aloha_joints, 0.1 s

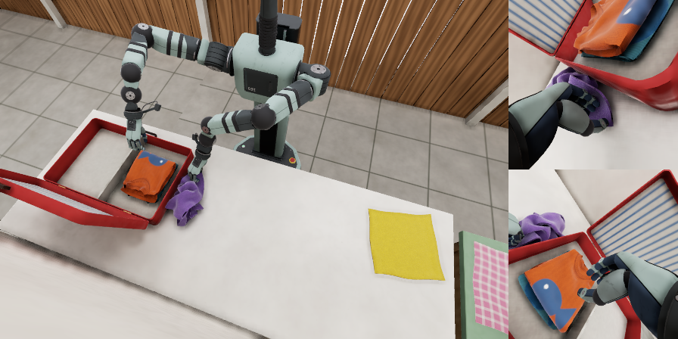R joints 148 69 39 105 54 -5 -66, 505 -370 193, 1 1 -100, 98 19 1, 26, tips 13 20 105, 18 59 105, 4 59 105, -11 59 102. L joints 97 -22 64 70 56 20 -13, 484 -178 16, 0 0 -100, -96 29 0, 24, tips 12 -21 104, 17 -57 105, 3 -58 105, -11 -58 102. Torso joints 689. Base. Camera 933 254 1082, -46 -16 -87, -33 94 0
[1.699, -0.380, 1.115, 1.223, 0.982, 0.352, -0.234, 0.30, 0.012, -0.021, 0.104, 0.017, -0.057, 0.105, 0.003, -0.058, 0.105, -0.011, -0.058, 0.102, 2.580, 1.210, 0.687, 1.837, 0.949, -0.092, -1.148, 0.32, 0.013, 0.020, 0.105, 0.018, 0.059, 0.105, 0.004, 0.059, 0.105, -0.011, 0.059, 0.102, 0.689, 0.000, 0.000, 0.000]

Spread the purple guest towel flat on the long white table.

[1.678, -0.379, 1.126, 1.209, 0.987, 0.367, -0.254, 0.31, 0.013, -0.021, 0.104, 0.017, -0.058, 0.105, 0.003, -0.058, 0.105, -0.011, -0.058, 0.102, 2.580, 1.208, 0.688, 1.833, 0.950, -0.096, -1.148, 0.32, 0.013, 0.020, 0.105, 0.018, 0.058, 0.106, 0.004, 0.058, 0.105, -0.011, 0.059, 0.102, 0.687, 0.000, 0.000, 0.000]
